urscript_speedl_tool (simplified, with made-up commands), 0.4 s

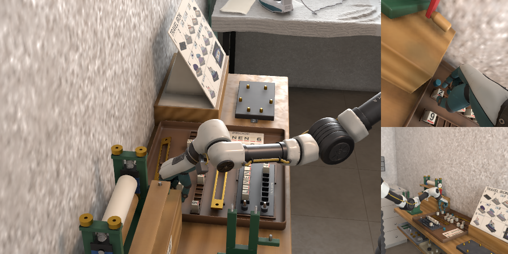R -50 962 1154, 0 100 0, -99 0 14, 12, tips 15 27 124, 15 66 126, 6 44 74, -10 40 66, -21 39 59. Base. Camera 1874, 0 54 84, 100 1 0

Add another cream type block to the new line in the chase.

speedl(in_tool([-0.001, -0.001, 0.028, 0.00, 0.00, 0.00]), a=5)
rq_move(243)
set_thumb([0.000, 0.006, 0.000])
set_index([0.003, -0.013, 0.000])
set_middle([0.000, 0.000, 0.000])
set_ring([0.000, 0.000, 0.000])
set_little([0.000, 0.000, 0.000])
set_base([0.000, 0.000, 0.000])
